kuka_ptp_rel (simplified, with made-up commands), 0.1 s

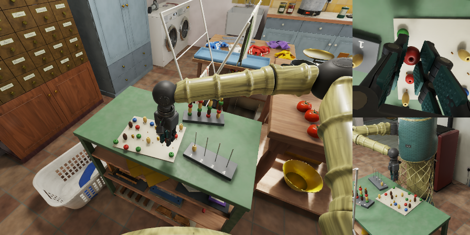R joints 99 28 77 116 94 79 -60, 607 38 125, 1 0 -100, 54 84 1, 19. Torso joints 627. Base. Head 0 43. Camera 134 0 681, 74 0 -68, 0 -100 0

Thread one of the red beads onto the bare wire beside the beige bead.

PTP_REL {A1 1.17, A2 2.24, A3 0.27, A4 1.16, A5 1.07, A6 0.66, A7 -1.20}
GRIP(16.6)
